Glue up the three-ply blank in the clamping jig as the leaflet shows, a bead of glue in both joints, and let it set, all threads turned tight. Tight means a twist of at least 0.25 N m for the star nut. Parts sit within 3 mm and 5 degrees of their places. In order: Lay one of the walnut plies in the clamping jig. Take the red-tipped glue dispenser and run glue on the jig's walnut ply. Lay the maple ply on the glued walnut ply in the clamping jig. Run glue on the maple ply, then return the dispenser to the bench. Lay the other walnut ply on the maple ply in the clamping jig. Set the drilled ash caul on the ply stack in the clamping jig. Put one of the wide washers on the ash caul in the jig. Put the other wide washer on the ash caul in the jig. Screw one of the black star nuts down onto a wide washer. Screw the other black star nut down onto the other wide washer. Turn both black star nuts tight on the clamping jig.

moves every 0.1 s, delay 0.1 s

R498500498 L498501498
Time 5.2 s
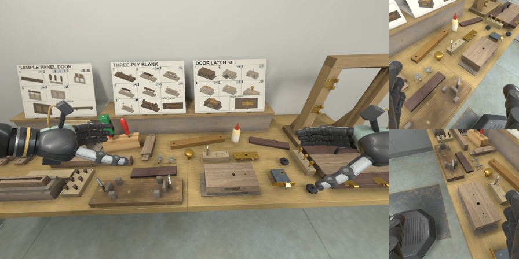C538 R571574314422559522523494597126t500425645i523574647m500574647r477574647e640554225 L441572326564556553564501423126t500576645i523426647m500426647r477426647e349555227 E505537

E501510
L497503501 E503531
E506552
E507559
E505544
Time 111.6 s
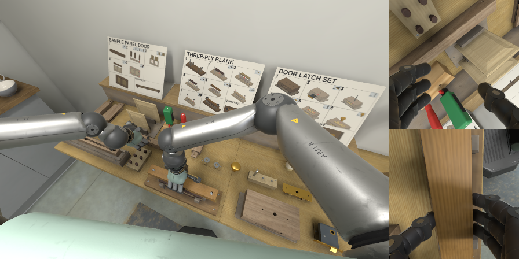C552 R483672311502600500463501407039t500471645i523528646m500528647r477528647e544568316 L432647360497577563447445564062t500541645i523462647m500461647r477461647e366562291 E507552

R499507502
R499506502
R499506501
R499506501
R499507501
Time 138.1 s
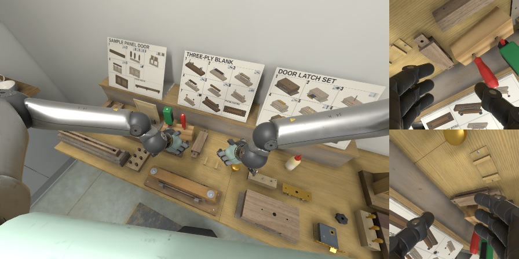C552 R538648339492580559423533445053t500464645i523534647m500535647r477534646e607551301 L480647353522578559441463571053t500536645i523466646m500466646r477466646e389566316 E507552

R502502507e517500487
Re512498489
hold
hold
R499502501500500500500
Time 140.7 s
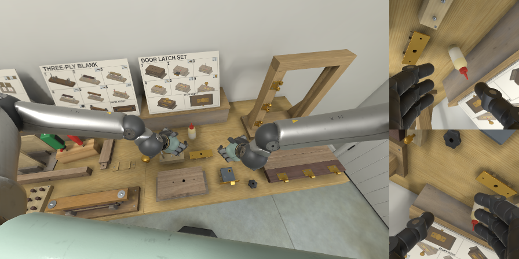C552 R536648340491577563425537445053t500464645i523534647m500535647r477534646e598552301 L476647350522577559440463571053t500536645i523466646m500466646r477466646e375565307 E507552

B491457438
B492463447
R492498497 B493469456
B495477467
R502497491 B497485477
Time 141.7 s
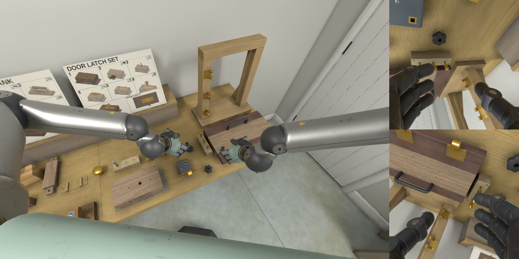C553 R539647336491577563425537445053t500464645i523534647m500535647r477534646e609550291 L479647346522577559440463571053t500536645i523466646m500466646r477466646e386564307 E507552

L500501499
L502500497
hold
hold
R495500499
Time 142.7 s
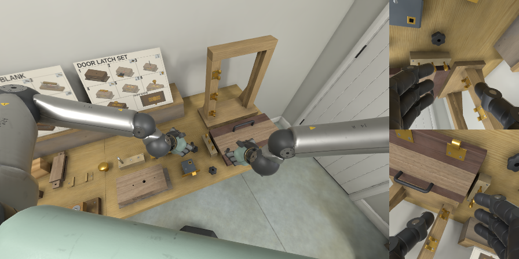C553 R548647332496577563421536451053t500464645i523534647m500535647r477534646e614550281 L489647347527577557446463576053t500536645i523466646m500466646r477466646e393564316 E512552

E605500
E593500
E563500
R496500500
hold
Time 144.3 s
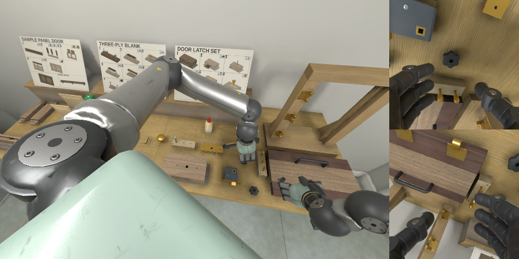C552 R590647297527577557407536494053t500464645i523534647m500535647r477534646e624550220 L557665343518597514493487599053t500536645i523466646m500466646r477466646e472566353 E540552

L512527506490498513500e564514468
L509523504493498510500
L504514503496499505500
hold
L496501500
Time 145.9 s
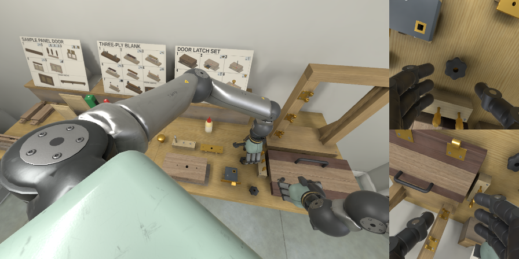C552 R590647297527577558407536494053t500464645i523534647m500535647r477534646e624551220 L563676345500600500492500600053t500536645i523466646m500466646r477466646e493571344 E540552

L497523500500505500500
L496523501500504500500
L496521500500503500500
L496517500
L496514500
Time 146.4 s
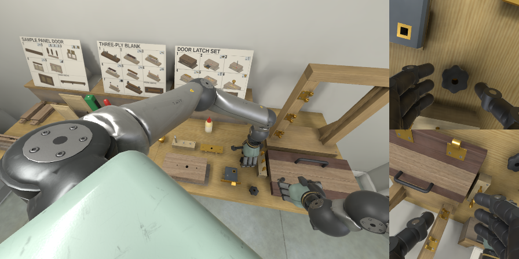C552 R590647297527577558407536494053t500464645i523534647m500535647r477534646e624551220 L563688346499600499499501600053t500536645i523466646m500466646r477466646e496577340 E540552

L495512499
L496507499
hold
hold
hold
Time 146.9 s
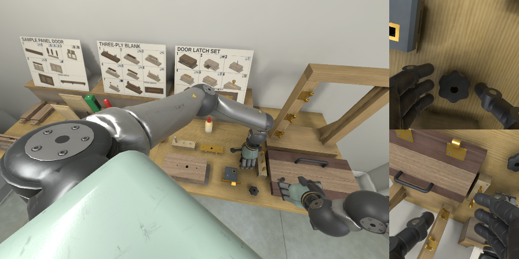C552 R590647297527577558407536494053t500464645i523534647m500535647r477534646e624551220 L563692346500600500499500600053t500536645i523466646m500466646r477466646e498580338 E540552

Lt500496500i500503500m500503500r500503500
Lt500495500i500505500m500505500r500505500
Lt500495500
Lt500495500i500505500m500505500r500505500
Lt500494500i500505500m500505500r500505500
Lt500494500i500505500m500505500r500505500
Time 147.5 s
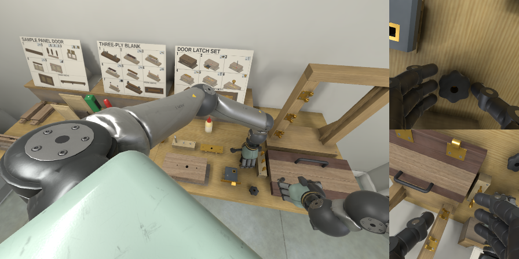C552 R590647297527577558407536494053t500464645i523534647m500535647r477534646e624551220 L563692346500600500499500600042t500531645i523471647m500471646r477471647e498580338 E540552

Lt500499500i500505500m500499500r500505500
Li500505500r500505500
Li500505500r500505500
Li500505500r500505500
Li500505500r500505500
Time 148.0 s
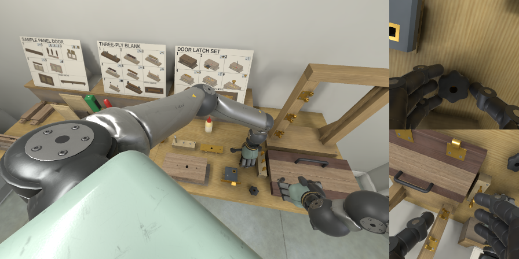C552 R590647297527577558407536494053t500464645i523534647m500535647r477534646e624551220 L563692346500600500499500600042t500530645i523479647m500470647r477479646e498580338 E540552

Li500505500r500505500
Li500505500r500505500
Li500505500r500499500
Li500505500r500499500
Lt500498500i500501500r500501500
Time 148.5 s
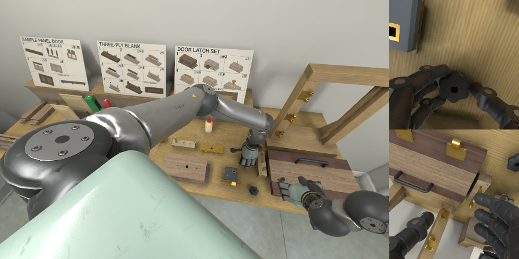C552 R590647297527577558407536494053t500464645i523534647m500535647r477534646e624551220 L563692346500600500499500600042t500530645i523485647m500470647r477482647e498580338 E540552

Lt500489497i500503498m500505499r500506498
Lt500482494i500506497m500508498r500510497
Lt500481493i500508496m500509498r500511496
Lt500482494i500508497m500510498r500512496
R491505502496499501500 L495495499m500511498r500513496
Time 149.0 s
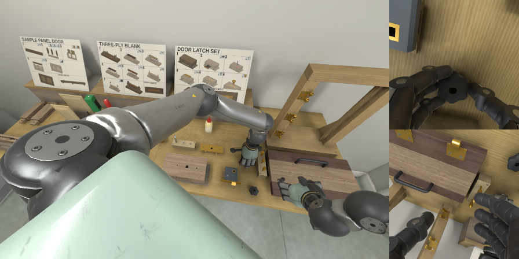C552 R590647297527577558407536494053t500464645i523534647m500535647r477534646e624551220 L563692346500600500499500600037t500526644i523489645m500471646r477482647e498580338 E540552

R484513505490498502500 L496484499t500482494i500504499
R475525510482496505500 L494476500502497498500m500512497r500514495
R468537514472494508500 L489473501504492495500t500481494
R465543514468492510500e473514548 L481472504506483492500i500504499
R465545514470492511500e469521545 L475469505507472487500t500480494m500513497r500515495e465492519
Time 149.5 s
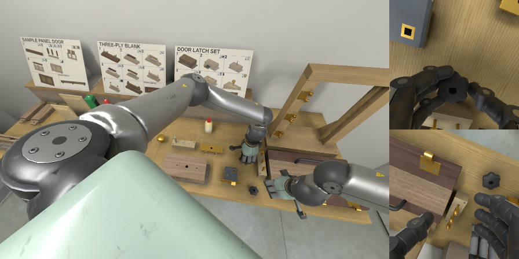C552 R579660301515594532406523477053t500464645i523534647m500535647r477534646e617552237 L561682347505600504490496599037t500526644i523490645m500472646r477482647e490575344 E540552

R470540510475493510500 L471468504506464483500t500479492i500505498r500516494e459495517
R477530506484495508500 L472470503504461482500t500477491i500506498m500515496r500517494
R487519502491498505500 L474473503502460483500
R495509500 L475475503500460482500t500477491r500517493
L476478504498461481500
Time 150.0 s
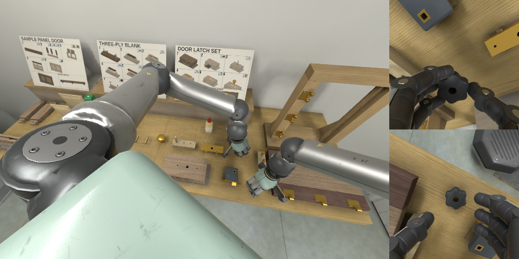C552 R569677305500600500407500463053t500464645i523534647m500535647r477534646e603562255 L548665349525594524428501569036t500526644i523490645m500472646r477482647e463572353 E540552

L476480505496461480500e477503500
L475481506495461479500e479502499
L474482506494463479500e478503498
L473482505493465478500e475503497
L473483505493467478500
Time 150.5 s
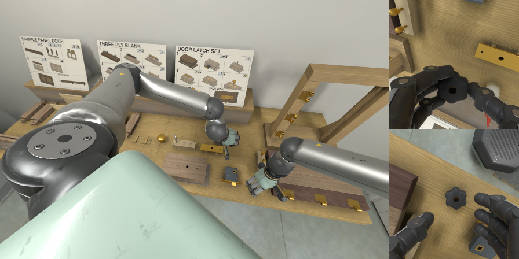C552 R569677305500600500407500463053t500464645i523534647m500535647r477534646e602563256 L536653352536585539407538504036t500526644i523490645m500472646r477482647e441572354 E540552

L474485506494472481500
L478488505495480485500
L485493504497489490500
L492498502
L497501501500499499500
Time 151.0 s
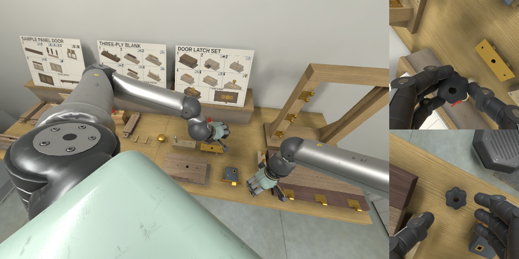C552 R569677305500600500407500463053t500464645i523534647m500535647r477534646e602562256 L526646355542578547427560466036t500526644i523490645m500472646r477482647e422571349 E540552

hold
hold
L497502500
R497500499
Li500505499r500518493
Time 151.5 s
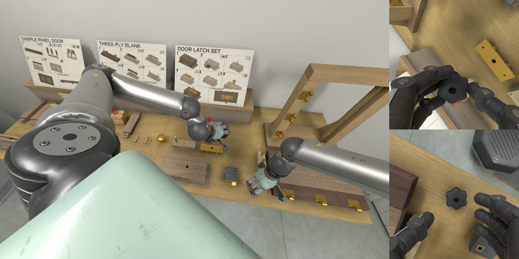C552 R569677305500600500407500464053t500464645i523534647m500535647r477534646e602562256 L526646355542578547428560466036t500526644i523490645m500472646r477482647e421571349 E540552

R496500498
R496499497
hold
R497500499
hold
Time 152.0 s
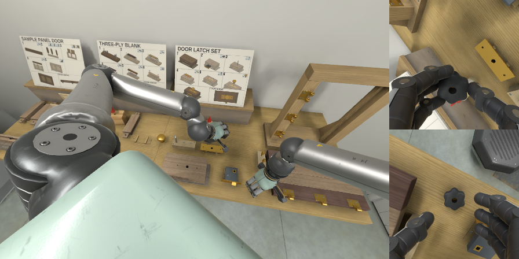C552 R568677304500600500407500464053t500464645i523534647m500535647r477534646e602562256 L526646355542578547428560466036t500526644i523490646m500472646r477482647e421571349 E540552

hold
R498510500500501499500
R498519501500502499500
R498524501500503500500
R499524501500503500500
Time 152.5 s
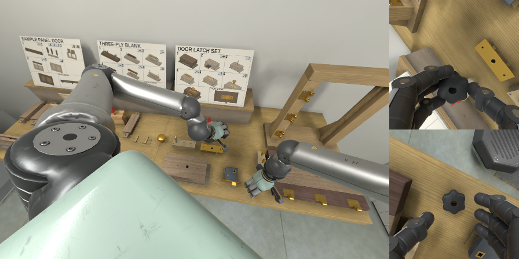C552 R568682305500600500406500465053t500464645i523534647m500535647r477534646e601565257 L526646355542578547428560466036t500526644i523490646m500472646r477482647e421571349 E540552

R499522501500502500500
R498517500
R498514499
R498513499
R499508500
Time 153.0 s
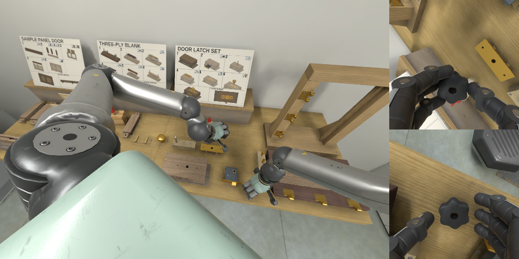C552 R568692305500600500405500468053t500464645i523534647m500535647r477534646e598573257 L526646355542578547428560466036t500526644i523490646m500472646r477482647e421571349 E540552

hold
hold
Lt500478492i500504498m500516495r500518492
hold
hold
hold
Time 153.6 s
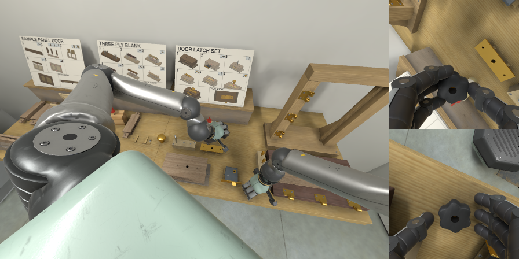C552 R568693305500600500405500468053t500464645i523534647m500535647r477534646e598574257 L526646355542578547428560466036t500526644i523490645m500472646r477483646e421571349 E540552

R499500499
hold
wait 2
Rt500503500i500497500m500496500r500497500
Rt500505500i500495500m500495500r500495500
Ri500495500m500495500
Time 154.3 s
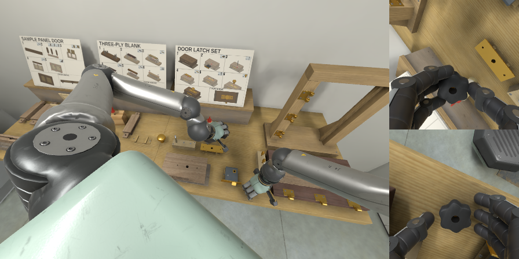C552 R568693305500600500405500468050t500465645i523533647m500533647r477533646e598574257 L526646355542578547428560466036t500526644i523490645m500472646r477483646e421571349 E540552

Rt500505500i500495500m500494500r500496500
Rt500505500i500495500m500494500r500496500
Rt500505500i500495500m500494500r500496500
Rt500499500i500495500m500499499r500496500
Rt500499500i500495500m500500499r500496500
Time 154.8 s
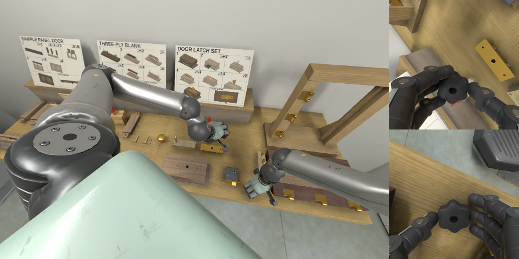C552 R568693305500600500405500468040t500470645i523526647m500528647r477527646e598574257 L526646355542578547428560466036t500526644i523490645m500472646r477483646e421571349 E540552

Ri500495500r500496500
Ri500495500r500496501
Ri500495500r500496501
Ri500495500r500495500
Ri500495500r500494500 Li500503499
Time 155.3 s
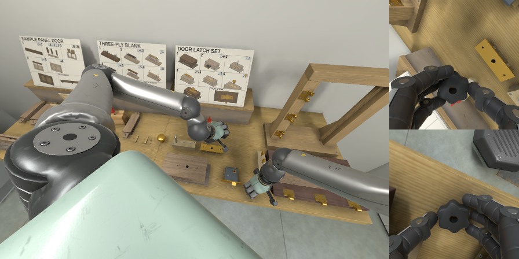C552 R568693305500600500405500468042t500469645i523519647m500528647r477521647e598574257 L526646355542578547428560466036t500526644i523490645m500472646r477483646e421571349 E540552

Ri500495500r500494500
Ri500495500r500494500
Ri500500499r500494500
Ri500501499r500497499
Rt500511497i500494498m500496499r500496498
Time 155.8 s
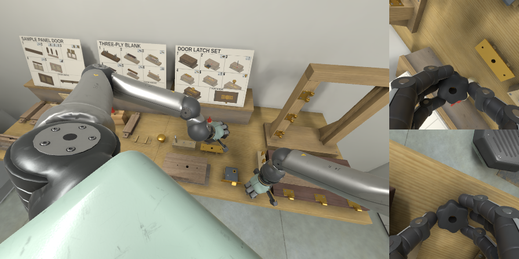C552 R568693305500600500405500468042t500468645i523515647m500528646r477514647e598574257 L526646355542578547428560466036t500526644i523490645m500472646r477483646e421571349 E540552

Rt500519494i500490497m500492498r500492496
Rt500517495
R498495500t500518495i500490497m500492499r500491497
R498484500m500491498
R498476500501496499500
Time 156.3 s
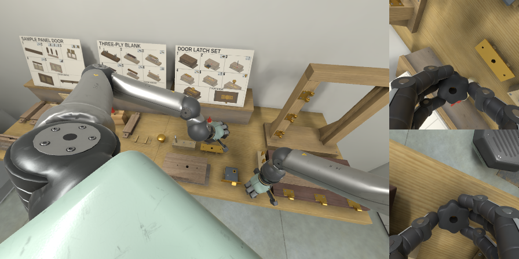C552 R568691305500600500405500468038t500471644i523514647m500527646r477514647e598574257 L526646355542578547428560466036t500526644i523490645m500472646r477483646e421571349 E540552

R498473499503489499500t500517495r500491496e512478495
R498474499504479498500e511475496
R498475499506467496500e511473495
R497477499507460494500
R498479499508458492500t500519494i500488495m500490497r500490496
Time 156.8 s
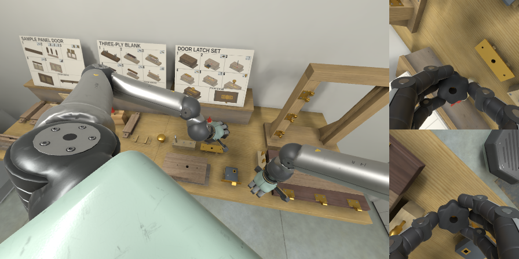C552 R568677305503600509425508434038t500471644i523514647m500527646r477513646e602560256 L526645355542578547428560466036t500526644i523490645m500472646r477483646e421571349 E540552

R498481499507458491500t500522493i500487495m500489497r500489496e513483488
R498481498507457489500t500524492i500485494m500487497r500487495e514486486
R498483498506458488500i500486494e514491484
R497483499506458486500e515495484
R497484499506459484500i500490496e515499480
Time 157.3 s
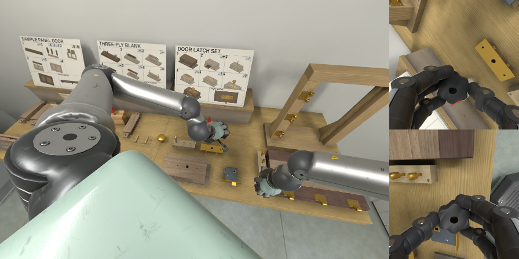C552 R569667305508596527498528404037t500472644i523511645m500527646r477513646e606550253 L526646355542578547428560466036t500526644i523490645m500472646r477483646e421571349 E540552

R497484499506459483500e514495484
R497484498505460481500e514497482
R497482499504461479500e512495482
R497482498504462478500e514498481 Li500502500m500516495r500519492
R496482499504462477500e515499479
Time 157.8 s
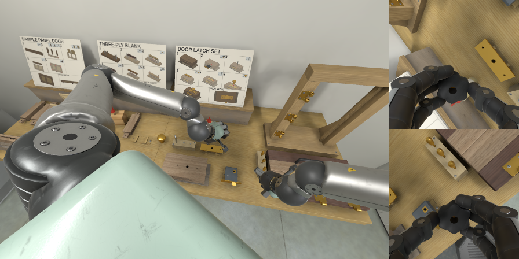C552 R568658305512588545572523435037t500472644i523511646m500527646r477513646e610547248 L526646355542578547428560466036t500526644i523490645m500472646r477483646e421571349 E540552

R496482498503464476500e513497480
R496479499503466476500e513494479
R496482499502473479500e514500479
R496484499501480483500
R495489499501488490500
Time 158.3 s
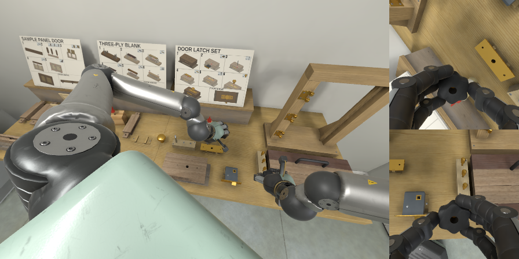C552 R568647305515579559599488490037t500472644i523511646m500527646r477513646e614545243 L526645355542578547428560466036t500526644i523490646m500472646r477483646e421571349 E540552

R495495499500495496500t500521493i500491496m500488496r500488495
Rt500515496i500494498m500490498r500491497
hold
hold
Rt500516495m500490497 B500502501
B498507504
